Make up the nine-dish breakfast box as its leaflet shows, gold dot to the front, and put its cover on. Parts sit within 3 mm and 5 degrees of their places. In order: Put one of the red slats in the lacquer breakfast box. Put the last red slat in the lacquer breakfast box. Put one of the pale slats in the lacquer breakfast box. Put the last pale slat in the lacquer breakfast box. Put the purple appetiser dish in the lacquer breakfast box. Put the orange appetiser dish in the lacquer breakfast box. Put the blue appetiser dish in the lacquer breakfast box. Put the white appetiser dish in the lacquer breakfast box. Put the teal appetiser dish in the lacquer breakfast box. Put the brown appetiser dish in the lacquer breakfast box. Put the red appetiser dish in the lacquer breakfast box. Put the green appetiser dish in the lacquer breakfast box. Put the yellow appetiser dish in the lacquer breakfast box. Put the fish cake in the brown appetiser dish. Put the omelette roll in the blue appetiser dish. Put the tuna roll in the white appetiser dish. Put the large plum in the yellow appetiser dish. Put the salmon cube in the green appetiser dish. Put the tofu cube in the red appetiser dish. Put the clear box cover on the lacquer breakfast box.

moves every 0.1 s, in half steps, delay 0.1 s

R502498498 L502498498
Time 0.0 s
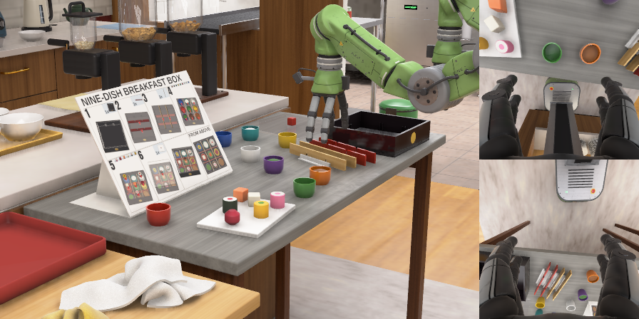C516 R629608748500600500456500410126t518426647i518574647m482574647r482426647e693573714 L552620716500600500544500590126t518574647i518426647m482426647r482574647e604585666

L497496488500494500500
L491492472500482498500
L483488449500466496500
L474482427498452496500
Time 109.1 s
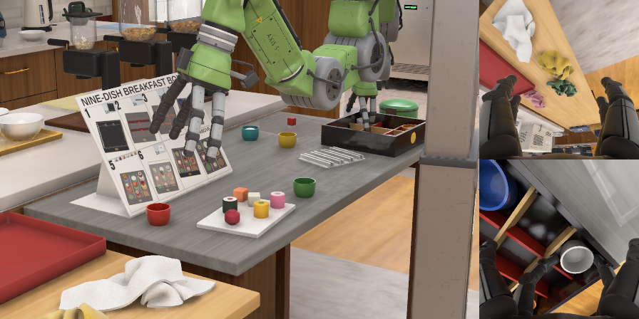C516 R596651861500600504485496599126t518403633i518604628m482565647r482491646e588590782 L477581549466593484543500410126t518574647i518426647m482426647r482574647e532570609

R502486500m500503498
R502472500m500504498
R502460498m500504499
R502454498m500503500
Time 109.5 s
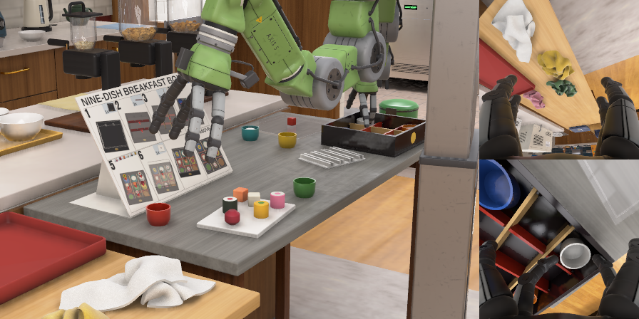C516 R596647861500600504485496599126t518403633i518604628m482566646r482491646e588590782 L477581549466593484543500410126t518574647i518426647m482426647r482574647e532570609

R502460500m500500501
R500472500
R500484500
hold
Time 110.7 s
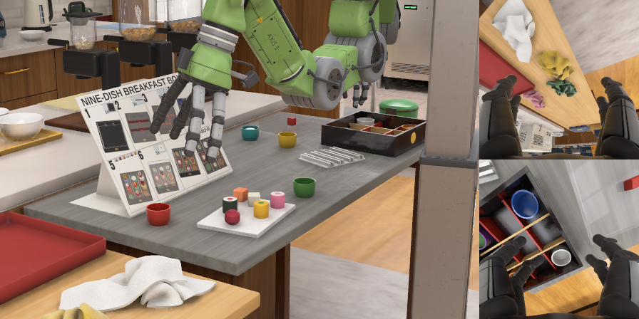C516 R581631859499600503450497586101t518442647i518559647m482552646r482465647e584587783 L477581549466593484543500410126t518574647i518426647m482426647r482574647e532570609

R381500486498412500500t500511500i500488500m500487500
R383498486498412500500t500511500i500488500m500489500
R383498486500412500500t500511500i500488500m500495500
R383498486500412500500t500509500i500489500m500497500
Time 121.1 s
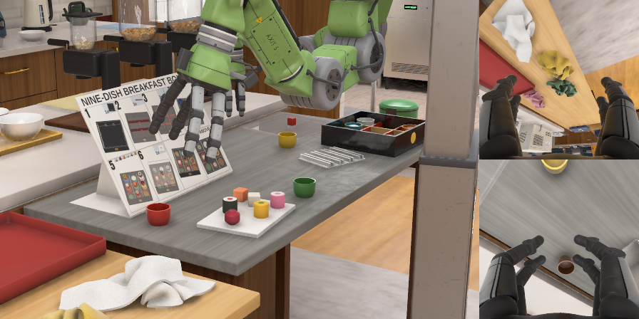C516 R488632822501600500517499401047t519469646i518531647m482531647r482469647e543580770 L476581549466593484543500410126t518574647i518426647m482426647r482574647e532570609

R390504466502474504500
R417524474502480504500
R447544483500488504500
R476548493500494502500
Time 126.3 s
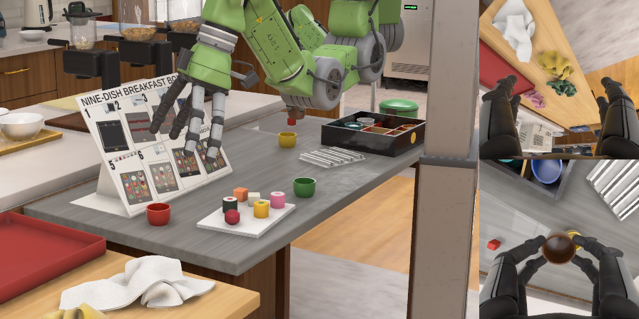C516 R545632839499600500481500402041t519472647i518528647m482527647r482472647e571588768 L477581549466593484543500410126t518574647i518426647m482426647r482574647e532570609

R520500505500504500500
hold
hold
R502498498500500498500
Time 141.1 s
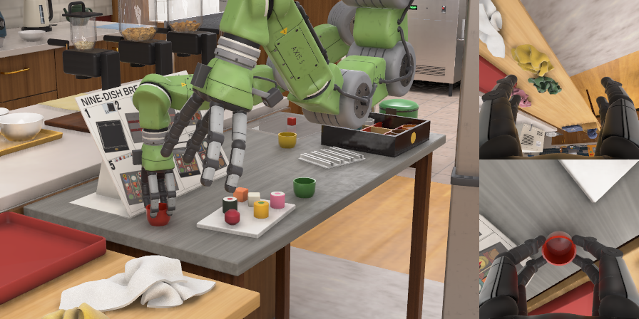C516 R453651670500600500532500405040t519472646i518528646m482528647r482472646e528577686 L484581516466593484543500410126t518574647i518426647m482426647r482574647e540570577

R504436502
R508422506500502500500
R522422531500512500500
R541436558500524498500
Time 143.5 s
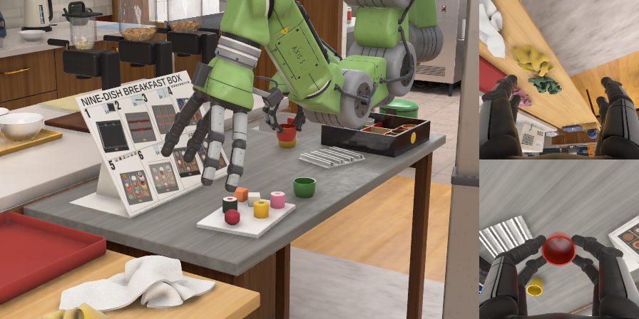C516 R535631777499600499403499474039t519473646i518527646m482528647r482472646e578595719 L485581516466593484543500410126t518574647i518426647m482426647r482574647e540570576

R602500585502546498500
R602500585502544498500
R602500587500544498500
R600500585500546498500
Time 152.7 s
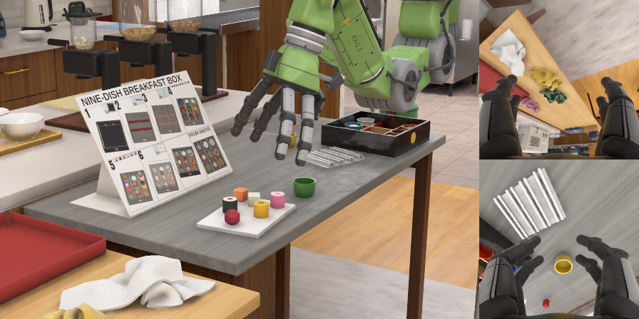C516 R540631802501600500403501475055t519464647i518535647m482536647r482465647e593594752 L510581545466593484543500410126t518574647i518426647m482426647r482574647e566570605

R476500379500462502500
R499498374498464500500
R511500374498464500500
R513500374498466500500
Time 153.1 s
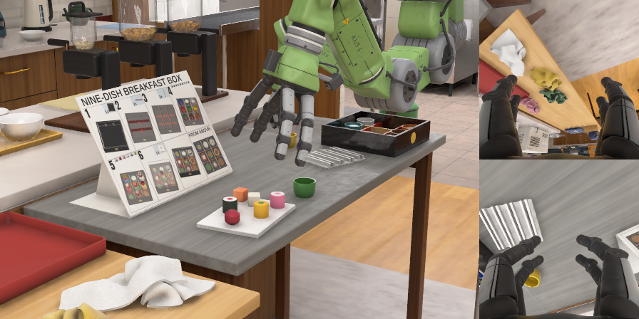C516 R533632777501600501414501449055t519464647i518535647m482536647r482465647e596596741 L510581545466593484543500410126t518574647i518426647m482426647r482574647e566570605

R512500376498466500500
R512502376498466500500
R513502374496466500500
R513500374496466500500
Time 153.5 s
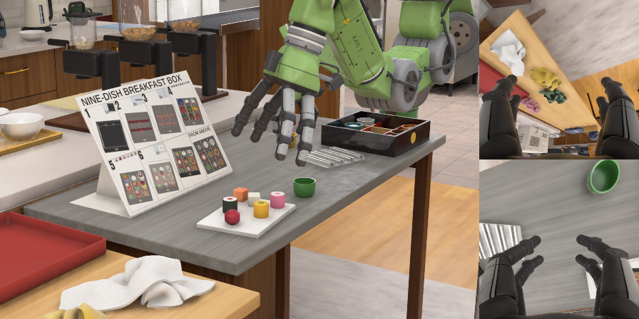C516 R535632750500600502429502429055t519464647i518535647m482536647r482465647e604597731 L510581545466593484543500410126t518574647i518426647m482426647r482574647e566570605

R514502377498466500500
R514506385498468500500
R511528412496474500500
R507548444496484500500
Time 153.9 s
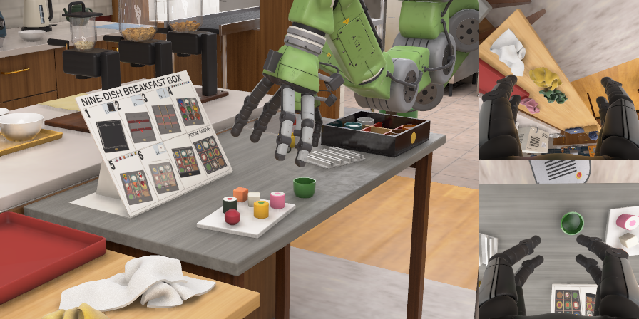C516 R538633721500600502451502413055t519464647i518535647m482536647r482465647e609599727 L510581545466593484543500410126t518574647i518426647m482426647r482574647e566570605

R503548474496492500500
R502536492
R502518500
hold
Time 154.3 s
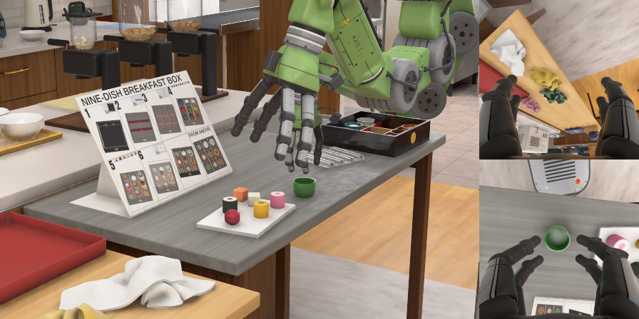C516 R538641716501600501456501410055t519464647i518535647m482536647r482465647e610603727 L510581545466593484543500410126t518574647i518426647m482426647r482574647e566570605

R502498502
hold
hold
hold
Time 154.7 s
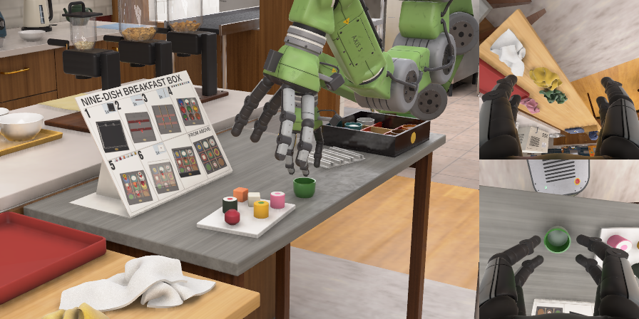C516 R538642716500600500456500410055t519464647i518535647m482536647r482465647e610603727 L510581545466593484543500410126t518574647i518426647m482426647r482574647e566570605

R502500504
hold
hold
R502498502
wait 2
R504512502
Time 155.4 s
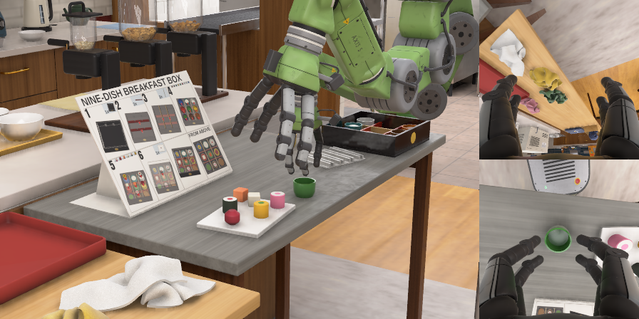C516 R538642716500600500456500410055t519464647i518535647m482536647r482465647e610603727 L510581545466593484543500410126t518574647i518426647m482426647r482574647e566570605

R504524502
R504532502
R504534502
R504530502500500502500
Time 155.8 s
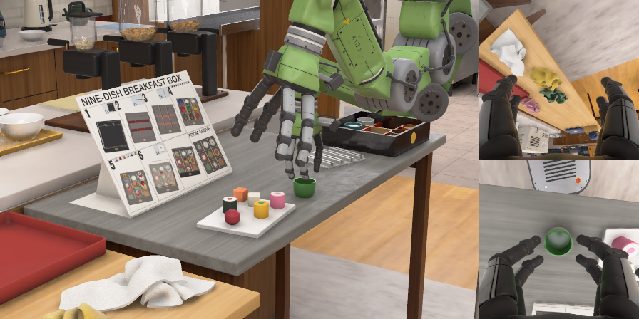C516 R538648717501600500456500410055t519464647i518535647m482536647r482465647e612604728 L510581545466593484543500410126t518574647i518426647m482426647r482574647e566570605

R502522502
R502512502
hold
R504500500
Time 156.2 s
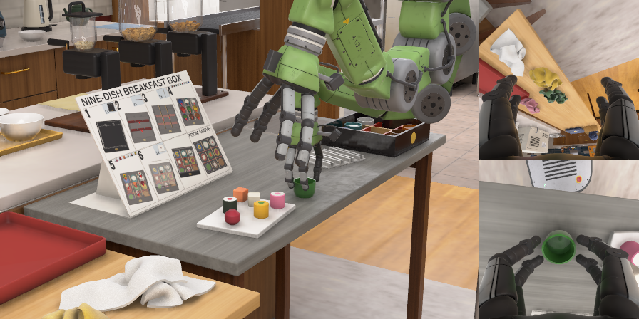C516 R538652717500600500456500410055t519464647i518535647m482536647r482465647e613605728 L510581545466593484543500410126t518574647i518426647m482426647r482574647e566570605

hold
Rt500503500i500497500m500497500r500503500
Rt500505500i500495500m500495500r500505500
Rm500495500
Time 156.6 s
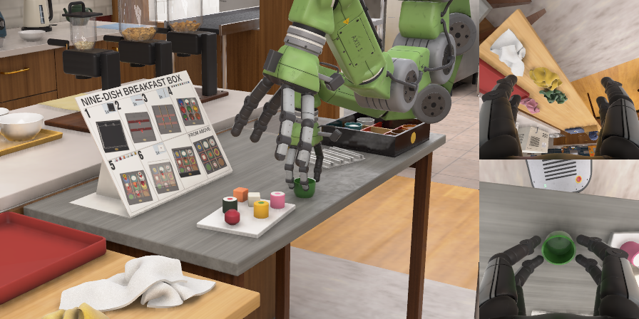C516 R538652717500600500456500410053t519465647i518534647m482535647r482466647e613605728 L510581545466593484543500410126t518574647i518426647m482426647r482574647e566570605

Rt500505500i500495500m500495500r500505500
Rt500505500i500495500m500495500r500505500
Rt500505500i500495500m500495500r500505500
Rt499500500i500499500m500495500r500501500
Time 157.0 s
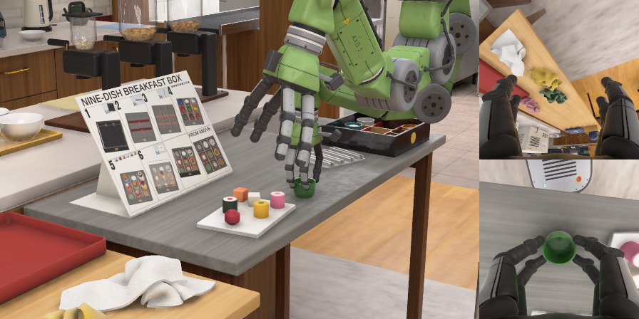C516 R538652717500600500456500410042t519471647i518529647m482529647r482471647e613605728 L510581545466593484543500410126t518574647i518426647m482426647r482574647e566570605

Rt500502499i500496499m500496499r500504499
Rt500506499i500491498m500491498r500509498
hold
Rt500507499
Rm500492498
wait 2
R502482502
R502460502
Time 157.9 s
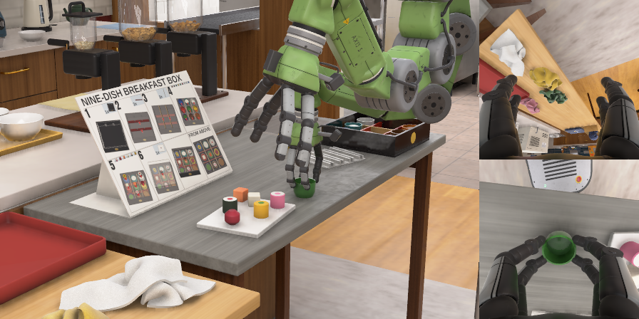C516 R538651717500600500456500410041t519472647i518528647m482528647r482472647e613605728 L510581545466593484543500410126t518574647i518426647m482426647r482574647e566570605

R502436502
R500424508500502500500
R492426536500512500500
R484438569500524500500
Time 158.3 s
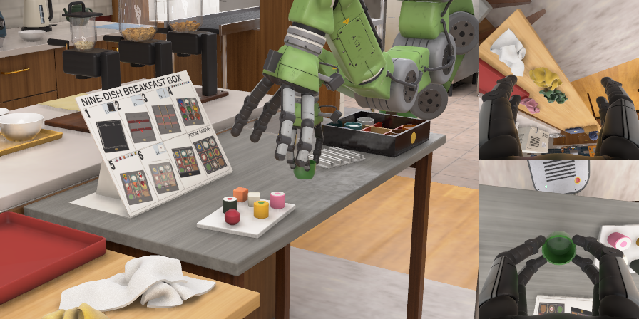C516 R538636720499600500453500412040t519472647i518528647m482528647r482472647e610601728 L510581545466593484543500410126t518574647i518426647m482426647r482574647e566570605

R479462599500532498500
R478486619500538498500
R483498627502542500500
R493500630502542500500
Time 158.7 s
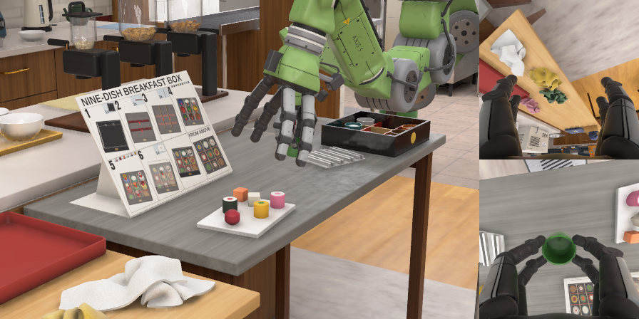C516 R534631740500600499434500425040t519472647i518528647m482528647r482472647e605597730 L510581545466593484543500410126t518574647i518426647m482426647r482574647e566570605

R505498630502542500500
R515498629502542500500
R525498627502542500500
R536498626504542500500
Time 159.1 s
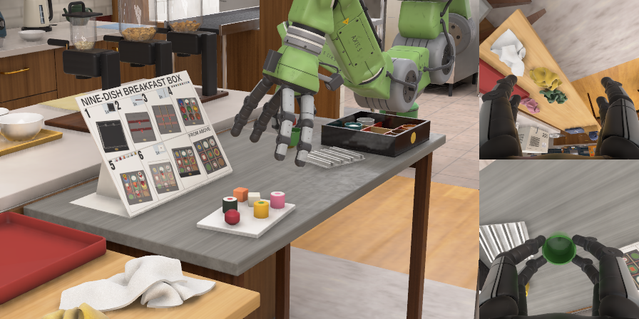C516 R535631767500600499415500448040t519472647i518528647m482528647r482472647e600596736 L510581545466593484543500410126t518574647i518426647m482426647r482574647e566570605

R546498623504542500500
R552500619502542500500
R560500615502542500500
R568498612502540500500
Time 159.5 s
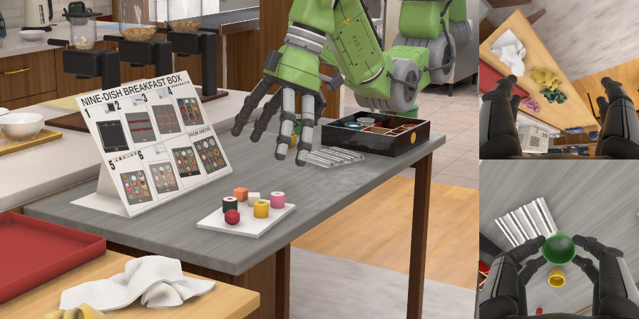C516 R546631795500600499402500480040t519472647i518528647m482528647r482472647e598596746 L510581545466593484543500410126t518574647i518426647m482426647r482574647e566570605

R579498606502542500500
R585498599502542500500
R591498593502542498500
R598498589502542498500
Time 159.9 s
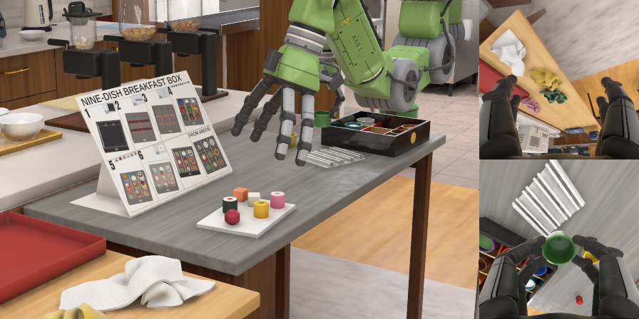C516 R563631817500600499401500511040t519472647i518528647m482528647r482472647e601595755 L510581545466593484543500410126t518574647i518426647m482426647r482574647e566570605

R602500581502542498500
R606498574502542500500
R609498566502540500500
R609498558502538498500
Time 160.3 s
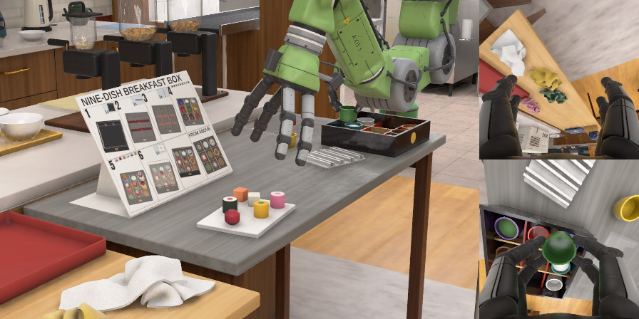C516 R582631831499600500407499537040t519472647i518528647m482528647r482472647e605594761 L510581545466593484543500410126t518574647i518426647m482426647r482574647e566570605

R598500549502534498500
R580502540502528498500
R549512525500518500500
R524520509500508500500
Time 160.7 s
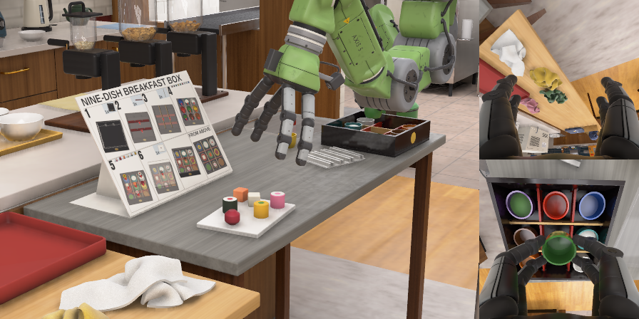C516 R602633841499600500418500558040t519472647i518528647m482528647r482472647e612593769 L510581545466593484543500410126t518574647i518426647m482426647r482574647e566570605

R508514502
hold
R500498498502500498500
Re498472492
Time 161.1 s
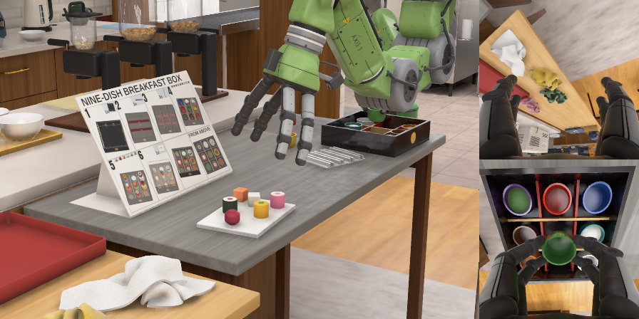C516 R603635842500600500419500559040t519472647i518528647m482528647r482472647e612594769 L510581545466593484543500410126t518574647i518426647m482426647r482574647e566570605

hold
R502498500
hold
hold
R502498498
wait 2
R502518498
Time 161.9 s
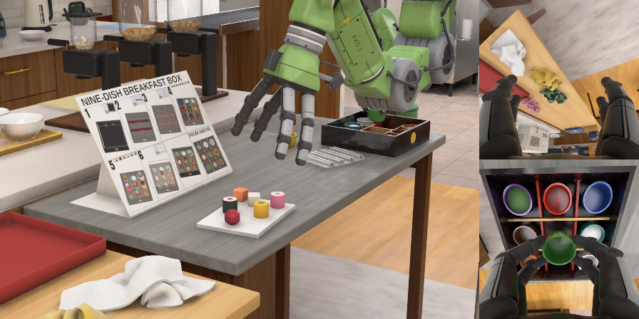C516 R603634842500600500419500559040t519472647i518528647m482528647r482472647e612594768 L510581545466593484543500410126t518574647i518426647m482426647r482574647e566570605

R504540498
R502556498
R502558498
R500550498
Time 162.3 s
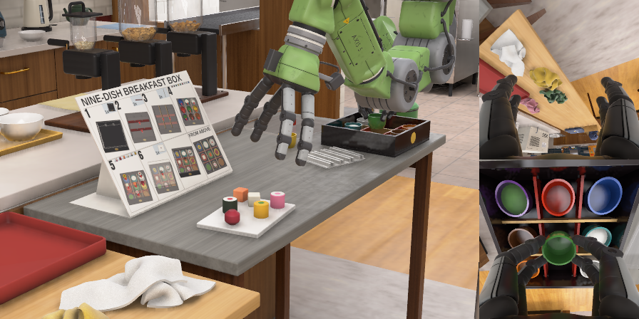C516 R603644841501600500419500559040t519472647i518528647m482528647r482472647e612596766 L510581545466593484543500410126t518574647i518426647m482426647r482574647e566570605

R502534498
R500516498
hold
hold
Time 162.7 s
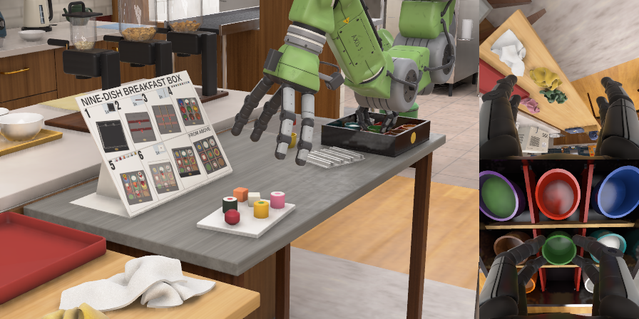C516 R603650841501600500419500559040t519472647i518528647m482528647r482472647e612597766 L510581545466593484543500410126t518574647i518426647m482426647r482574647e566570605

R502498500
Rt500504499i500494499m500494499r500507499
Rt500501500i500498500m500498500r500502500
Rt500499500i500501500m500501500r500499500
Rt500499500i500501500m500501500r500499500
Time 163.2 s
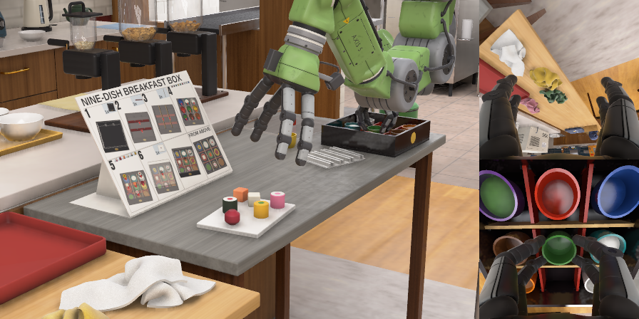C516 R603650841500600500419500559041t519472647i518529647m482528647r482472647e612597766 L510581545466593484543500410126t518574647i518426647m482426647r482574647e566570605

Rt500498500i500502500m500502500r500498500
Rt500498500i500502500m500502500r500498500
hold
hold
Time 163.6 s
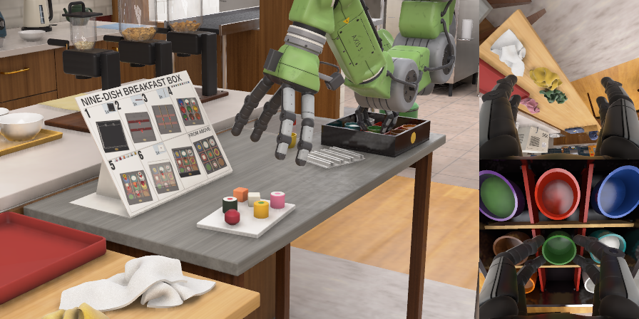C516 R603650841500600500419500559045t519470647i518531647m482530647r482469647e612597766 L510581545466593484543500410126t518574647i518426647m482426647r482574647e566570605

Rt500499500
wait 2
R502482498
R502462498
R498438498
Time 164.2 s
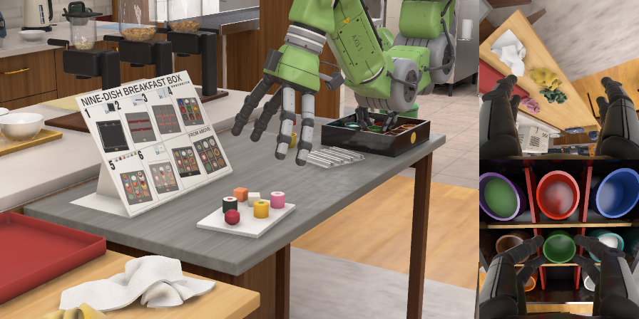C516 R603647841500600500419500559047t519469647i518531647m482531647r482469647e612597766 L510581545466593484543500410126t518574647i518426647m482426647r482574647e566570605

R488426497500498502500
R456430492498488500500
R423448486498476500500
R395472481498468500500
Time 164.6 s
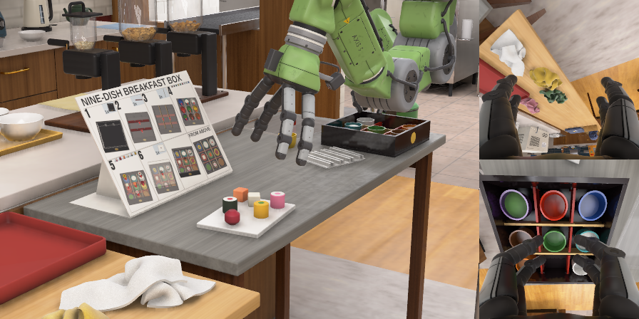C516 R597633840500600501416500554047t519469647i518531647m482531647r482469647e611595767 L510581545466593484543500410126t518574647i518426647m482426647r482574647e566570605

R381490480500464500500
R375498477500464500500
R377500478500464502500
R377498478500464502500
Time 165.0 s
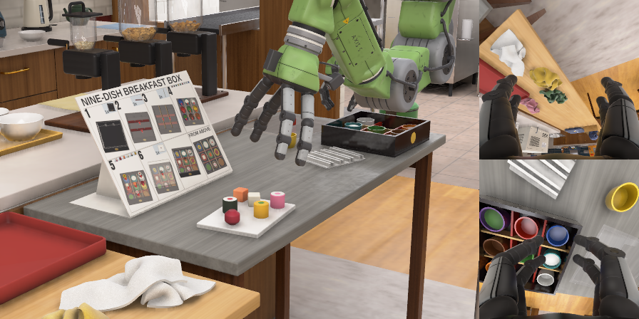C516 R568631835501600500404500527047t519469647i518531647m482531647r482469647e598592768 L510581545466593484543500410126t518574647i518426647m482426647r482574647e566570605

R379498478500464502500
R381500478500464502500
R387504478500466502500
R413526483500474502500
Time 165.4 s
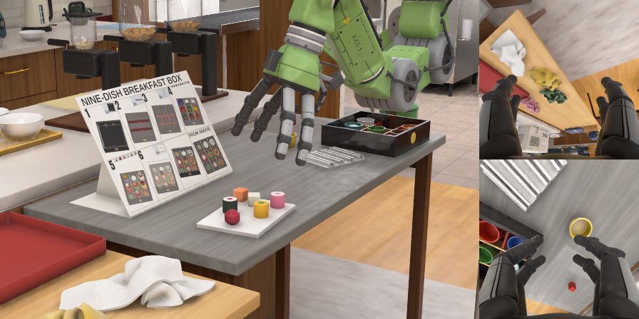C516 R542632831501600500400501501047t519469647i518531647m482531647r482469647e586587770 L510581545466593484543500410126t518574647i518426647m482426647r482574647e566570605

R444546489500484502500
R476548495500492502500
R496534500
R504518502
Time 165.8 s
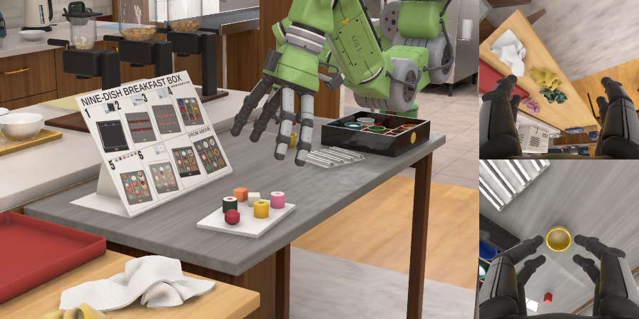C516 R534640829501600499400501493047t519469647i518531647m482531647r482469647e582586771 L510581545466593484543500410126t518574647i518426647m482426647r482574647e566570605

hold
hold
hold
R502510500t499498500i500502500m500502500r500498500
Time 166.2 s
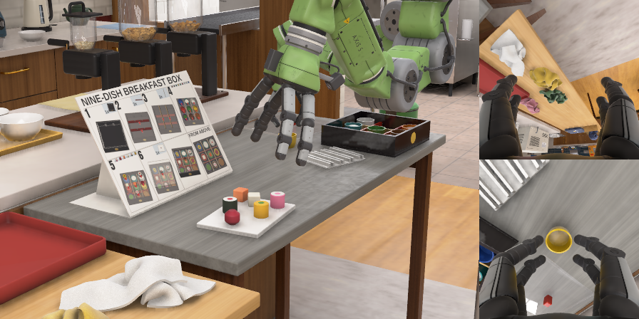C516 R534642829500600500400500493047t519469647i518531647m482531647r482469647e583587770 L510581545466593484543500410126t518574647i518426647m482426647r482574647e566570605

R502524500t499496500i500504500m500505500r500496500
R504534502
R504538500
R504532500
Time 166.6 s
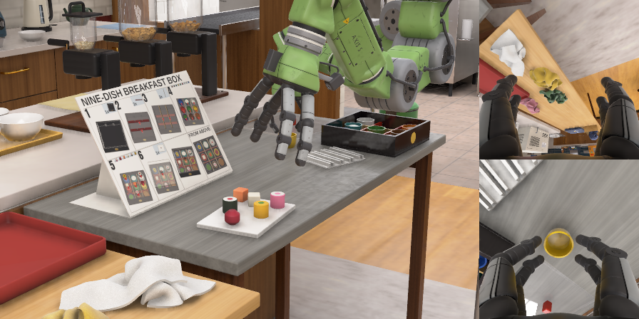C516 R534648830500600500400500493054t518465647i518535647m482535647r482465647e583587770 L510581545466593484543500410126t518574647i518426647m482426647r482574647e566570605

R502522500
R502510500
hold
R502500498
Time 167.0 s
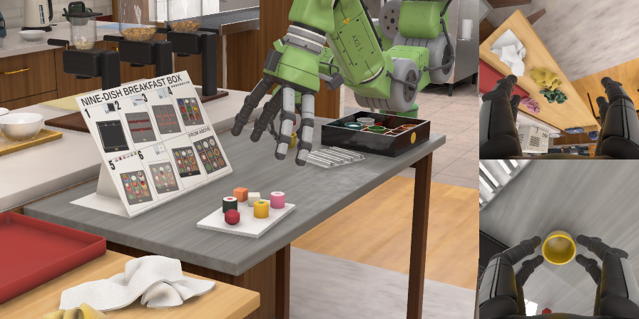C516 R535652830500600500400500493055t518465647i518535647m482536647r482465647e583587770 L510581545466593484543500410126t518574647i518426647m482426647r482574647e566570605

hold
Rt500503500i500497500m500497500r500503500
Rt500506500i500495500m500495500r500505500
Ri500495500m500495500r500505500
Rt500506500i500495500m500494500r500506500
Rt500506500i500494500m500494500r500506500
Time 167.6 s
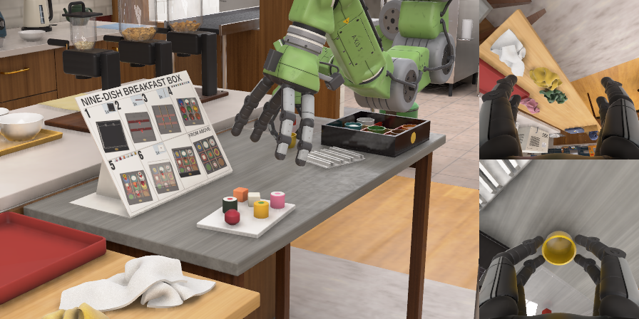C516 R534652830500600500400500493046t518469647i518532647m482532647r482468647e583588770 L510581545466593484543500410126t518574647i518426647m482426647r482574647e566570605

Rt500506500i500494500m500494500r500506500
Rt500501500i500494500m500498500r500506500
Rt500504499i500496499m500495499r500505499
Rt500507497i500491497m500490497r500509497
Ri500491497
hold
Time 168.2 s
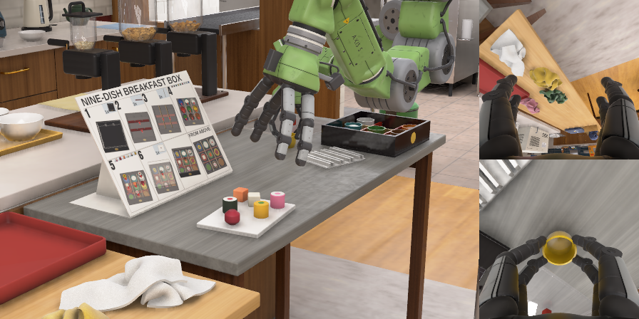C516 R535652830500600500400500493037t518474647i518527647m482528647r482474647e583588770 L510581545466593484543500410126t518574647i518426647m482426647r482574647e566570605

hold
hold
R502480500
R502460500
R502438500
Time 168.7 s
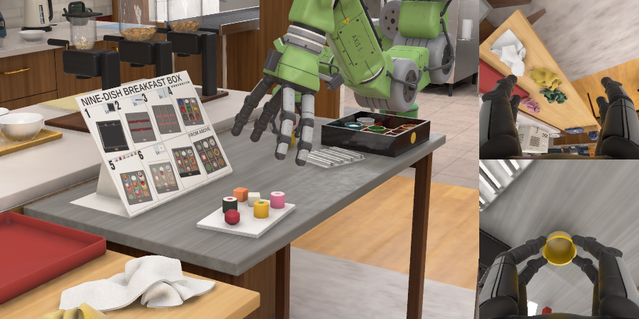C516 R534648830500600500400500493037t518474646i518527647m482528647r482474647e583587770 L510581545466593484543500410126t518574647i518426647m482426647r482574647e566570605

R510426501500502500500
R534424510500508500500
R563434521500516500500
R592460533498522500500
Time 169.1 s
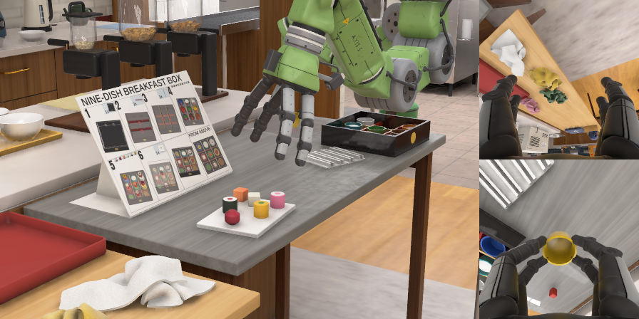C516 R539635831500600501400500497037t518474646i518527646m482527647r482474647e584587770 L510581545466593484543500410126t518574647i518426647m482426647r482574647e566570605

R612486540498528500500
R622498540498530498500
R622500540500530498500
R620500540500530498500
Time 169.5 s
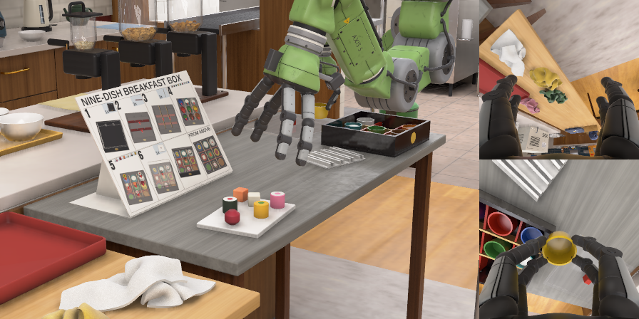C516 R565631840499600500402499520037t518474646i518527646m482527647r482474647e597589773 L510581545466593484543500410126t518574647i518426647m482426647r482574647e566570605

R620500540500530498500
R620498540500530500500
R620498540500530500500
R618498540500530498500
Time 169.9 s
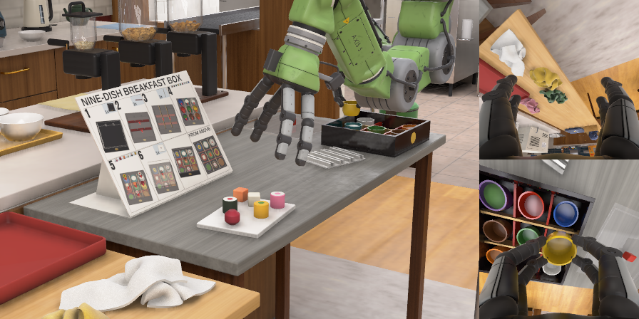C516 R587631848499600500408499539037t518474646i518527646m482527647r482474647e604589775 L510581545466593484543500410126t518574647i518426647m482426647r482574647e566570605

R614498538500528498500
R598500533500524498500
R579502526500520498500
R549510515502512500500
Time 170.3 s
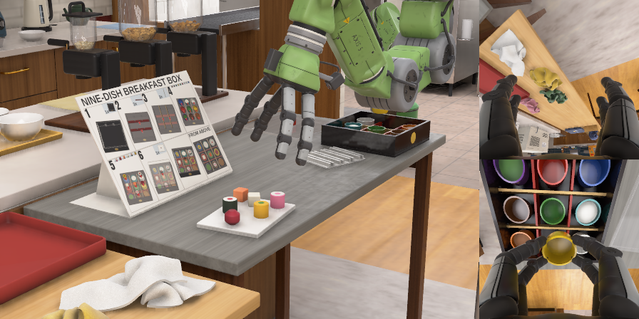C516 R612632856500600499418500557037t518474646i518527646m482527647r482474647e615586782 L510581545466593484543500410126t518574647i518426647m482426647r482574647e566570605

R524518505502506500500
R508514500
hold
R500498498
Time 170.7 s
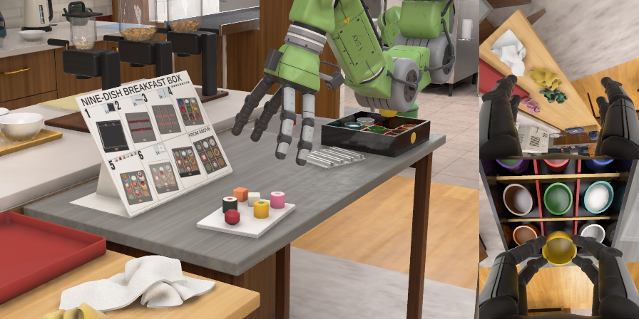C516 R615635857500600500419500559037t518474646i518527646m482527647r482474647e616586782 L510581545466593484543500410126t518574647i518426647m482426647r482574647e566570605

hold
hold
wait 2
R500498496
hold
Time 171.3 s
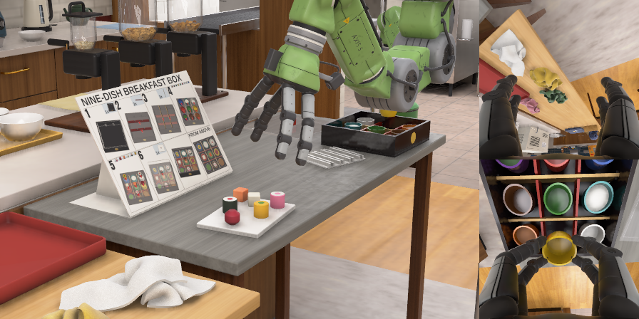C516 R615635857500600500419500559037t518474646i518527646m482527647r482474647e616587782 L510581545466593484543500410126t518574647i518426647m482426647r482574647e566570605

hold
hold
R502518498
R502540498
